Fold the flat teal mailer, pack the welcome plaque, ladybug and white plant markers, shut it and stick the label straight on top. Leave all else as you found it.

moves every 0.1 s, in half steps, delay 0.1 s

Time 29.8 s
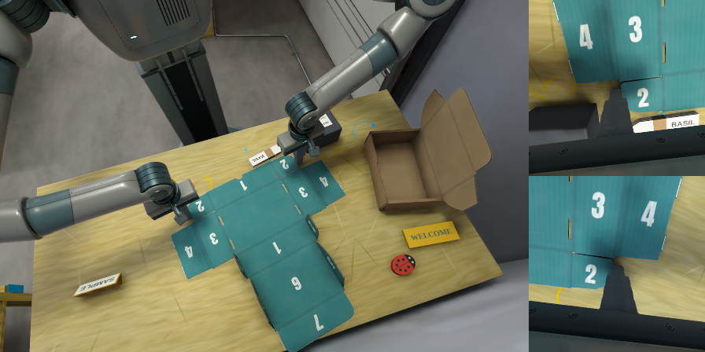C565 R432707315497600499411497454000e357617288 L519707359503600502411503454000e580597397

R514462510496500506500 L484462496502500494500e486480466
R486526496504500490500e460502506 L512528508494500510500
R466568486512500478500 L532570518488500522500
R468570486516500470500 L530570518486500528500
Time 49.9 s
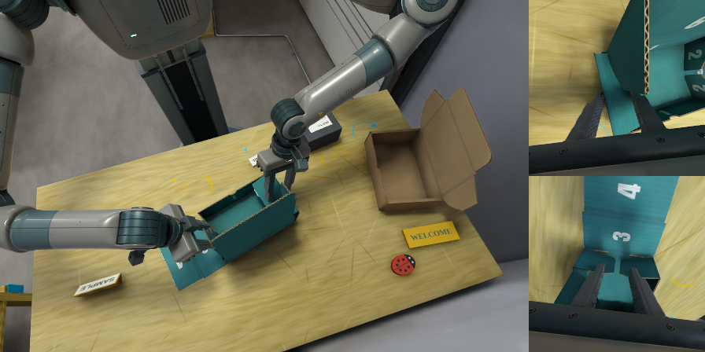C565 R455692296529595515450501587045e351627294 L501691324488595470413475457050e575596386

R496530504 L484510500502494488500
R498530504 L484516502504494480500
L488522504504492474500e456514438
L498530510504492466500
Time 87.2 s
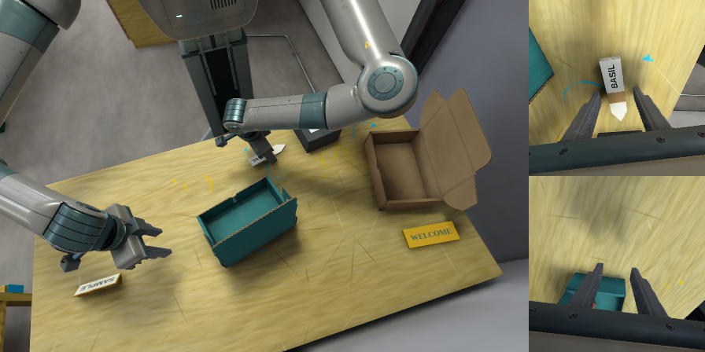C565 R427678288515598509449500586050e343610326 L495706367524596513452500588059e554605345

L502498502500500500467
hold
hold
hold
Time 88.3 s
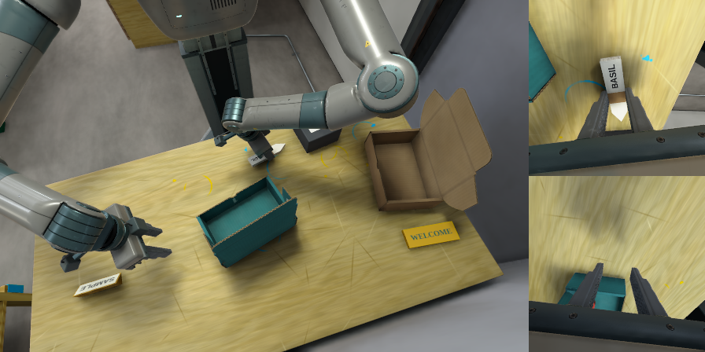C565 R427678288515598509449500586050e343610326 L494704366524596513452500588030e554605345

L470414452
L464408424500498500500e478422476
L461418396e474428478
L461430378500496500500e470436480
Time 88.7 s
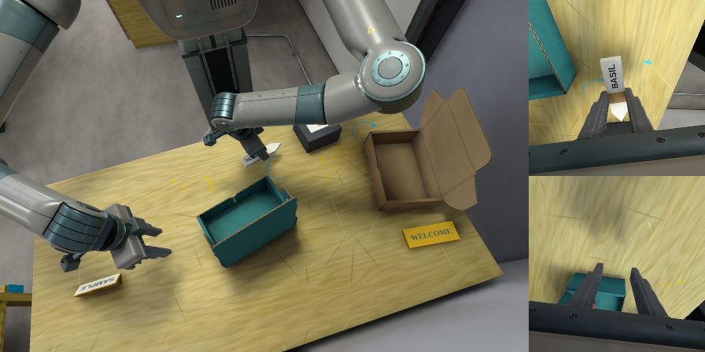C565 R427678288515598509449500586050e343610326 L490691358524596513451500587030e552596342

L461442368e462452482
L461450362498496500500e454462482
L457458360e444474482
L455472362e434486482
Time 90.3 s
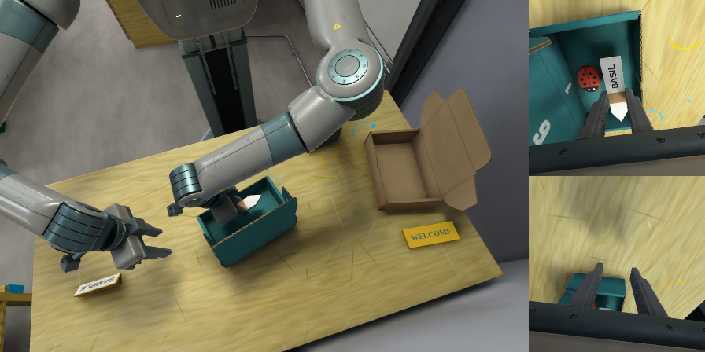C565 R427678288515598509449500586050e343610326 L475689314524596514448500586030e532590336

L500586504
L500568502e480544506
L500550502
L502532502
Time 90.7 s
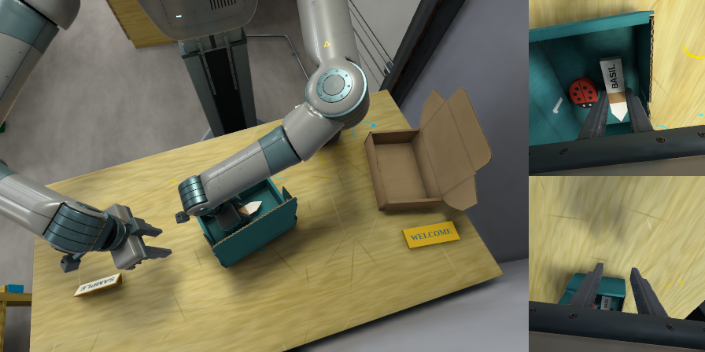C565 R427678288515598509449500586050e343610326 L475702314524596515448500586030e529600337

hold
hold
hold
hold
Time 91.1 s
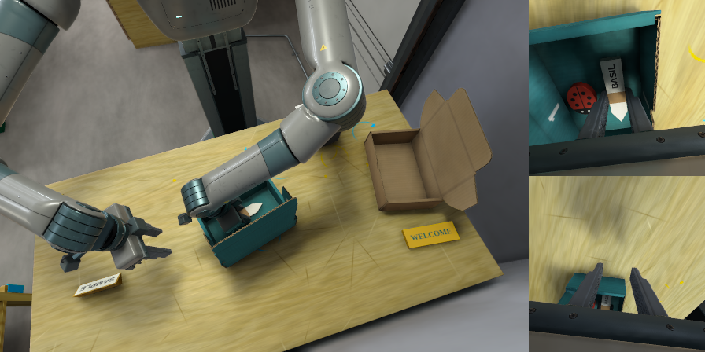C565 R427678288515598509449500586050e343610326 L475705314524596514449500586030e528602338

L502498502500500500512
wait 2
L500498504
L500490502
L496452500
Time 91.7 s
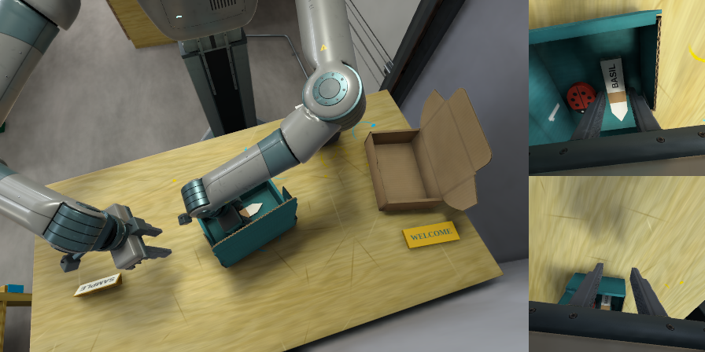C565 R427678288515598509449500586050e343610326 L475705314524596514449500586042e528602338

L494406498
L498370502e522418488
L508356510e532406490
L526356522500502500500e548402496
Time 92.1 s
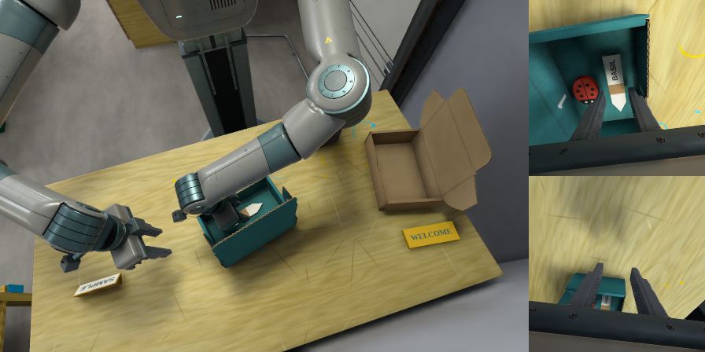C565 R427678288515598509449500586050e343610326 L475695314524596514449500586042e530596337

L544362536502504500500e564406504
L564374550502506500500
L580386562504508500500
L588394569504510500500
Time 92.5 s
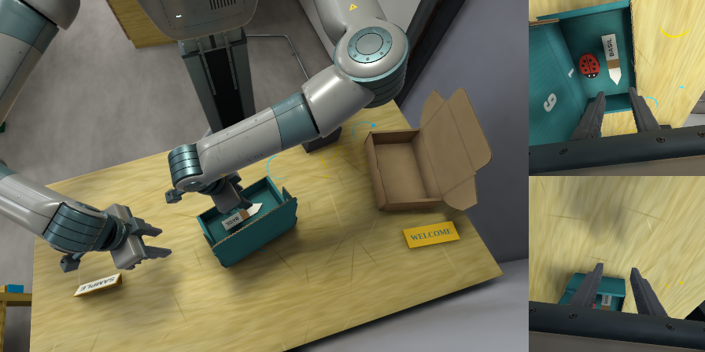C565 R427678288515598509449500586050e344610326 L480673317524596513450500587042e540580337

L596400571504510500500
L606410565504510500500
L616422555504510498500e612444555
L630444535506510498500e612458561
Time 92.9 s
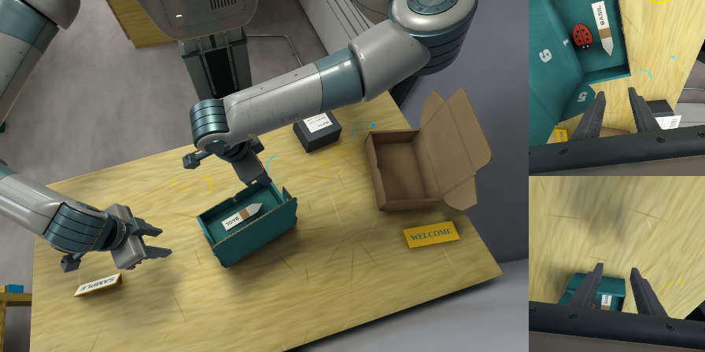C565 R427678288515598509448500586050e343610326 L494657327524596513455499589042e557569342

L640466513506510498500e608472565
L646490489506510500500e602494565
L646510473504510500500e592506563
L644522461502510500500
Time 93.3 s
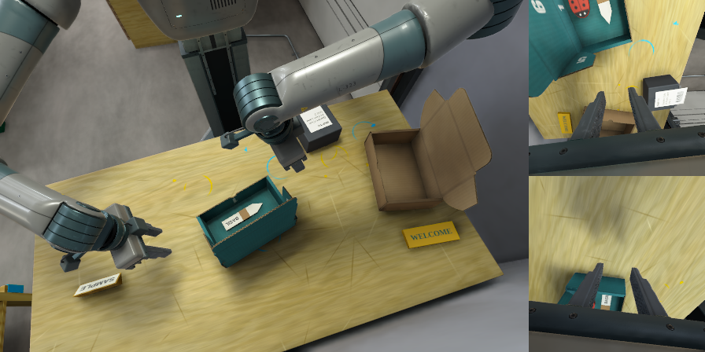C565 R427678288515598509449500586050e343610326 L515650330525596514460497592042e574563352

L642528457502510498500
L640532455502510498500
L640536455502510498500
L636544455502510500500e544528538
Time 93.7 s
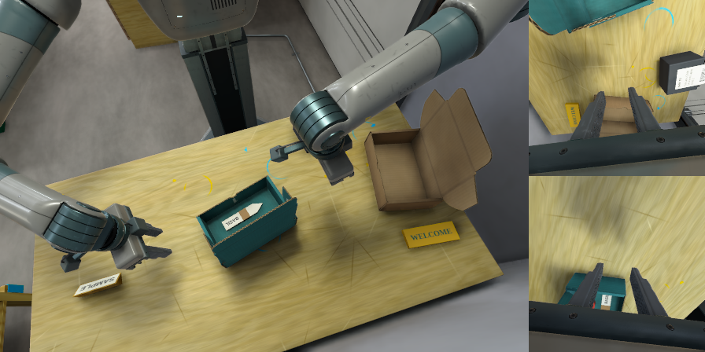C565 R427678288515598509449500586050e343610326 L537654323526596514465495594042e587566361

L634550453500510500500e536530532
L630560453500510500500e528534526
L626566453500508498500e518540516
L622574453500510498500e510546508
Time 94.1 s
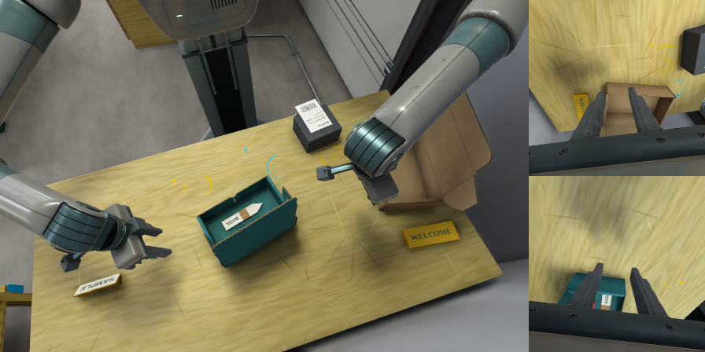C565 R427678288515598509449500586050e343610326 L558662315526596514470494595042e594570367

Re504500498 L620576453500510498500e502548502
L618578453500510500500
L618578453500510500500
L618580453500510500500
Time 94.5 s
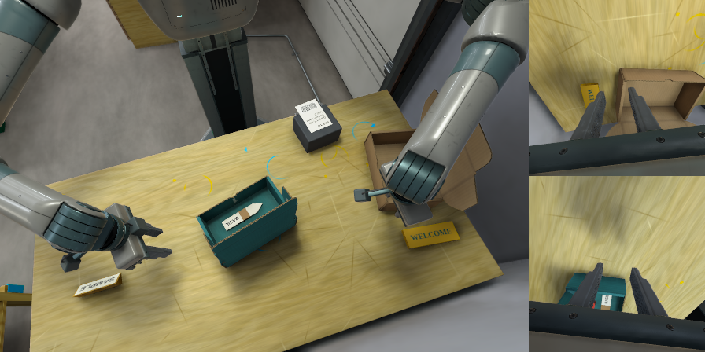C565 R427678288515598509449500586050e343610326 L577674307527595514475493596042e595577369

L618580453500510498500
L616580451500510498500
L610574455500510498500
L580554466
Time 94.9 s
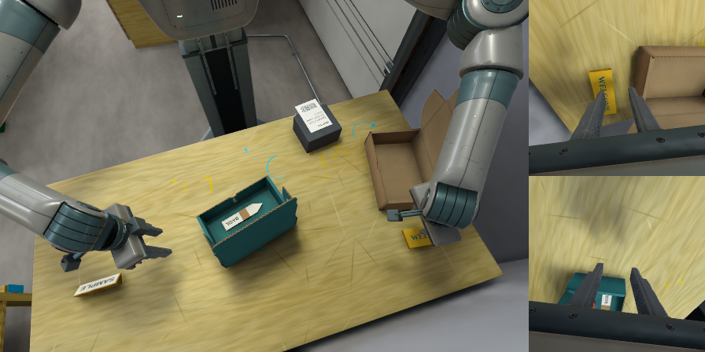C565 R427678288515598509449500586050e343610326 L596686300527595514479491597042e593587367

hold
hold
L502500498
hold
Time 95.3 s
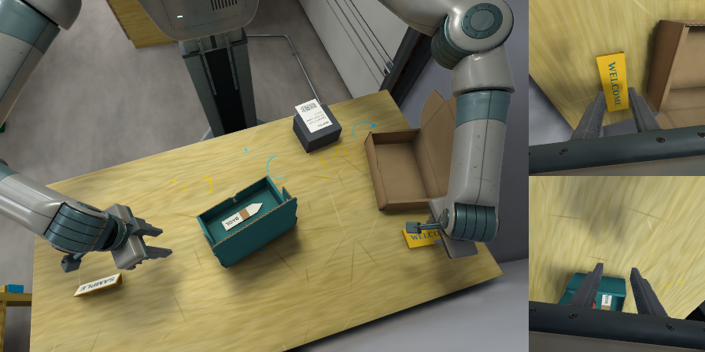C565 R427678288515598509449500586050e343610326 L606693295528595514482491598042e589593364

hold
L500498502500500500540
hold
hold
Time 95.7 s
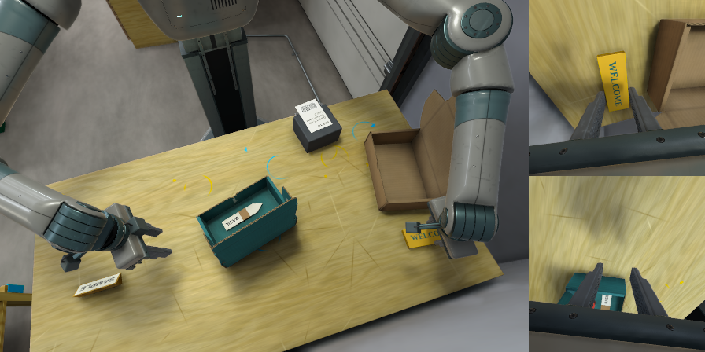C565 R427678288515598509449500586050e343610326 L607693295528595513483491598056e589593364

hold
L504514504
L514542504e476530486
L522562508
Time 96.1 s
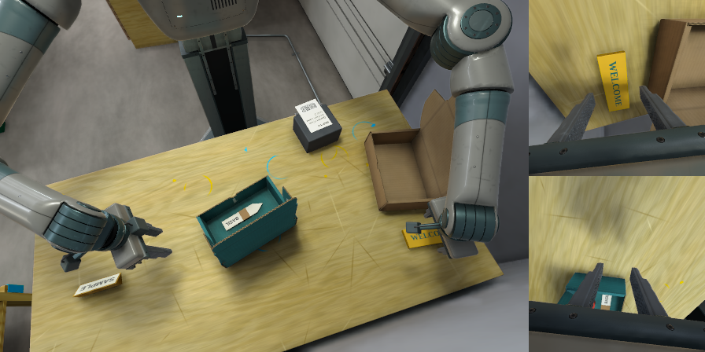C565 R427678288515598509449500586050e343610326 L607694295528595513483491598082e589594364

L522566508
L516550508
hold
hold
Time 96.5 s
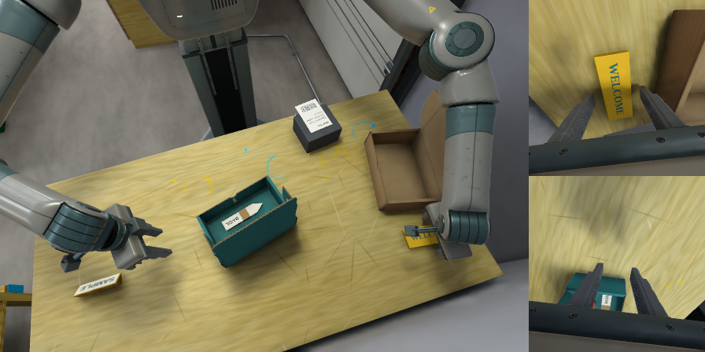C565 R427678288515598509449500586050e343610326 L610704296528595514482491598082e586600363

L500502504
hold
hold
hold
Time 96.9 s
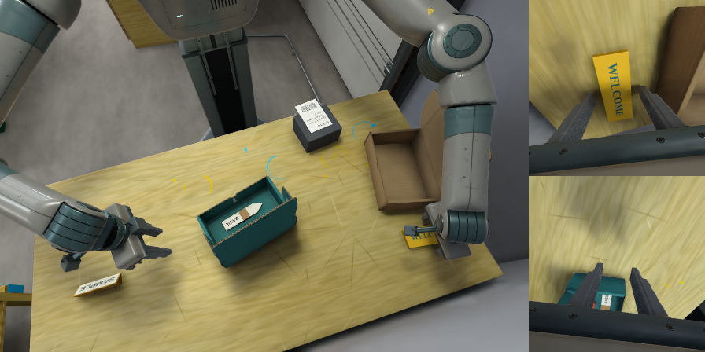C565 R427678288515598509449500586050e343610326 L610705296528595514483491598082e586601363

hold
hold
L496496504
hold
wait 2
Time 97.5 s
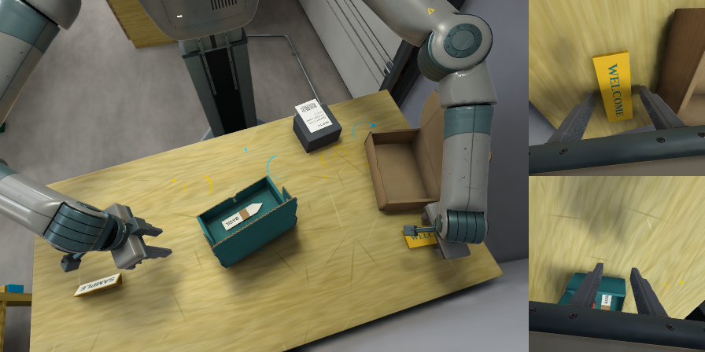C565 R427678288515598509449500586050e343610326 L610705296528595513483491598082e586601363

L500498502
hold
L500498502500500500466
hold
L498500504
hold
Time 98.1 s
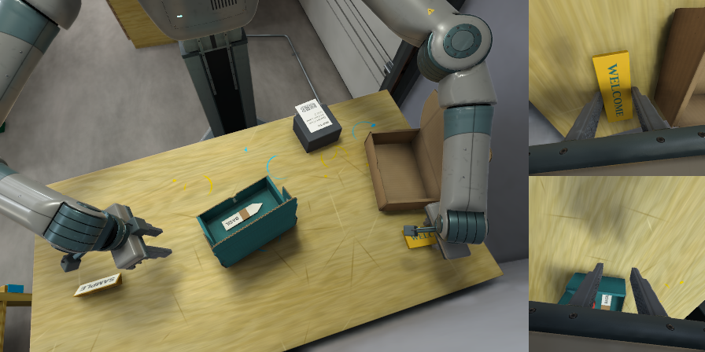C565 R427678288515598509449500586050e343610326 L610705296528595514483491598053e586601363

L498498502
L496490502
L492476500
L484450496
L474428494
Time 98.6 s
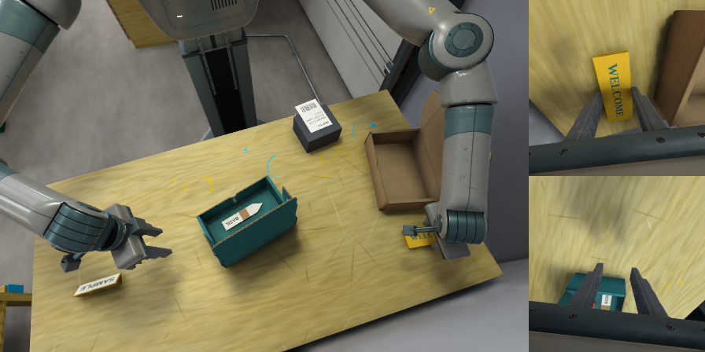C565 R427678288515598509449500586050e343610326 L609704296528595513483491598053e586600363

L456406492500508500500
L438396490500520500500e516430498
L422394490500534500500e516424500
L412400493500542500500e514428502
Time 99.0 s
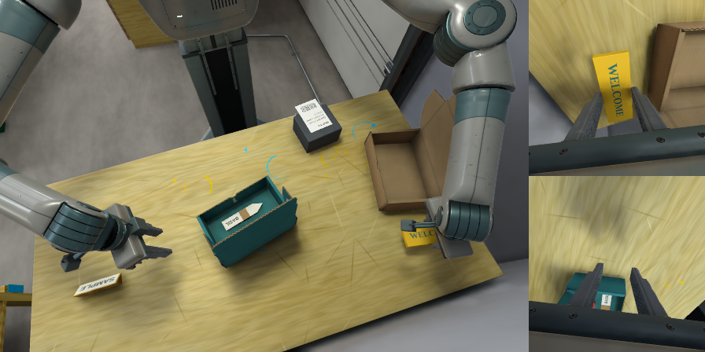C565 R427678288515598509449500586050e343610326 L602690294529595511488492599053e590592364

L406406495502548500500e508432502
L402410495502552500500
L400412495502552500500
L398414495500552502500
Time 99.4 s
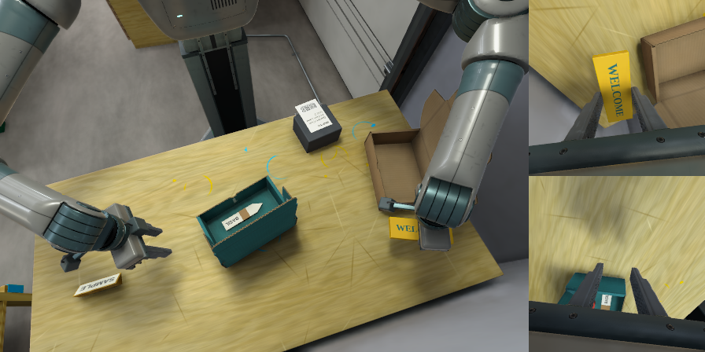C565 R427678288515598509449500586050e343610326 L588675293532595504514491599053e592580365

L398414495500552502500
L400412495500552502500e490446494
L400412495502552500500e482444488
L400412493502552500500e478442486
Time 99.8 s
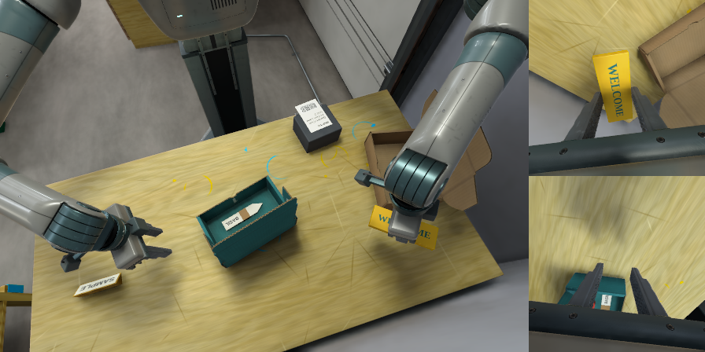C565 R427678288515598509449500586050e343610326 L572662292531595494542492590053e592571366

L398414495502552500500
L398414495500552500500
L398414495500552500500
L400414497500552500500
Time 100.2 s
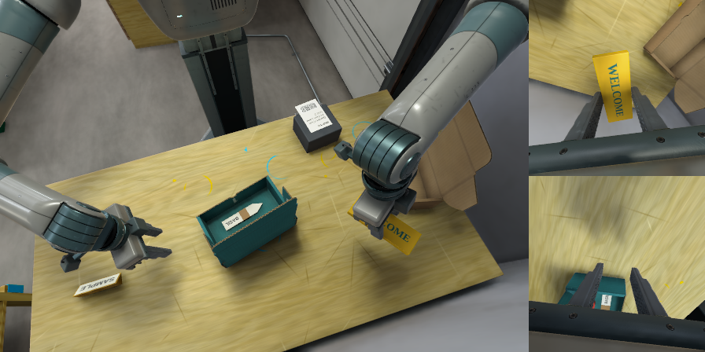C565 R427678288515598509449500586050e343610326 L556648291529595486566491575053e589562364

L398420503500554502500
L396428509500554502500
L394442521500554502500e474462488
L390452533500552500500
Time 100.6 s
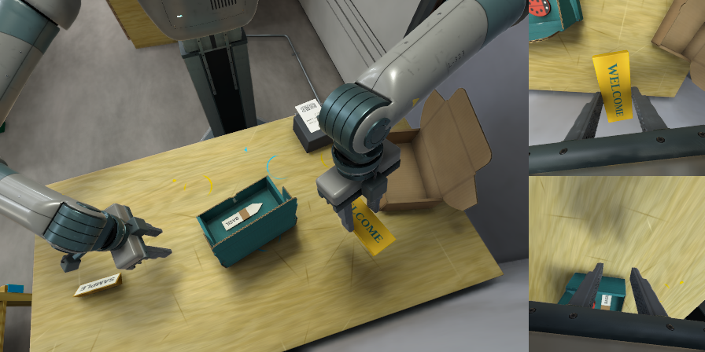C565 R427678288515598509449500586050e343610326 L540636291523595479584491553053e586555362

L388464547500552500500
L386472555502552500500
L386478561502552500500
L384482563502552500500
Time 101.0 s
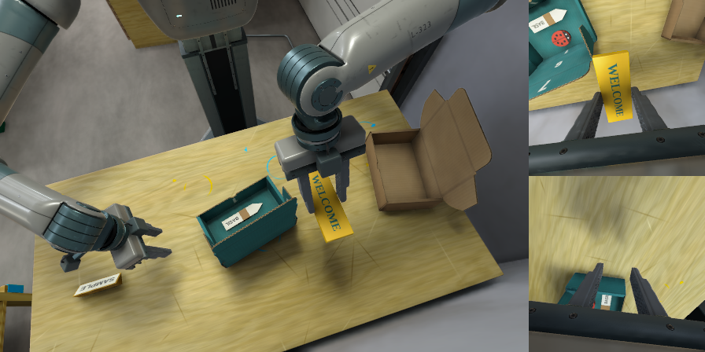C565 R427678288515598509449500586050e343610326 L522630298517595473596491527053e582549361

L384482563500552502500
L386484561500552502500
L392492557500552502500e462488478
L400506551502552500500e462500474
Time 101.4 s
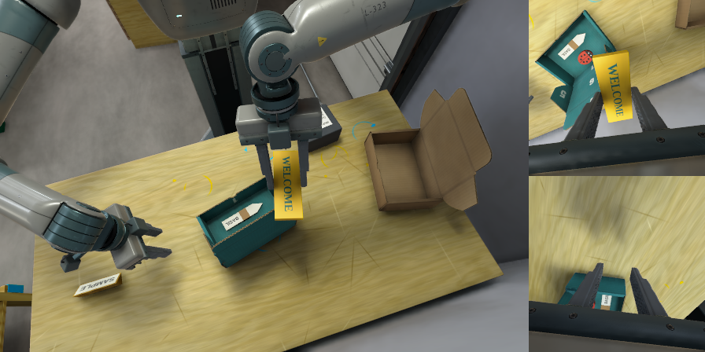C565 R427678288515598509449500586050e343610326 L504628307508595469600491499053e577547358

L414530540502554500500e466518472
L426554528502554500500
L444582512500554502500
L456602502500552502500
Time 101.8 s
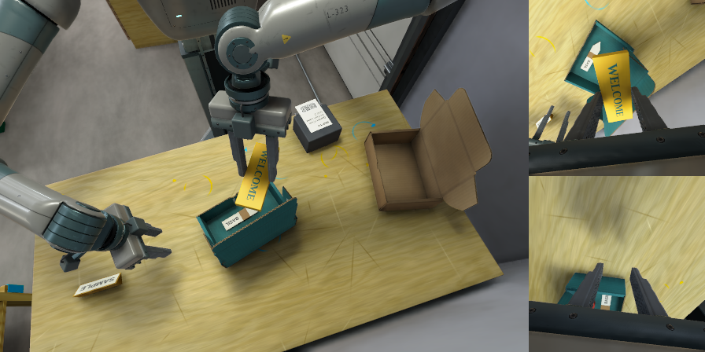C565 R427678288515598509449500586050e343610326 L490633313500595469595490470053e571548353

L464618494500552502500
L468622492500552502500
L470626490498552500500
L470624490498552500500
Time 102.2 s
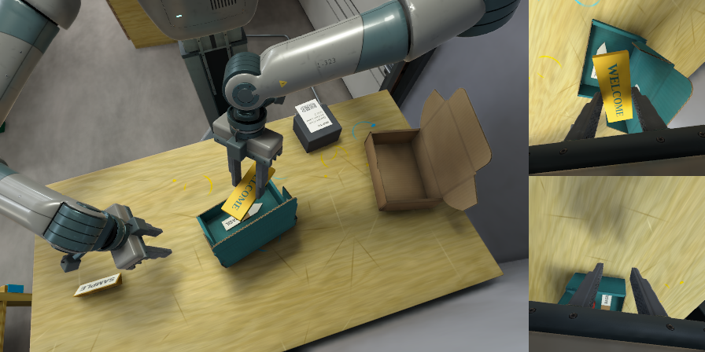C565 R427678288515598509449500586050e343610326 L484651312491595471582491444053e570561349

L468626490498552500500
L470626490500552502500
L478630488500544502500
L488626486500534502500
